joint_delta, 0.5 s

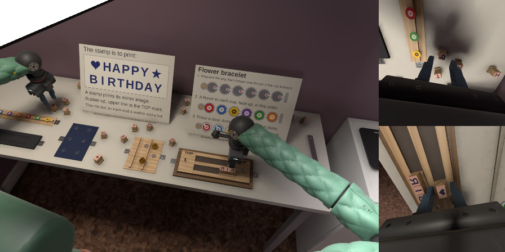R joints 92 68 -98 123 87 -84 -38, 631 -339 839, 0 0 -100, 100 7 0, 36. L joints 92 72 -94 105 -90 87 -64, 723 503 869, 0 0 -100, 99 -12 0, 36. Torso joints 551. Camera 58 -281 1724, 62 13 -78, 24 -97 3

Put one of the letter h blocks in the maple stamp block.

R516509515482523478472500 L499500499500499498500500 T502
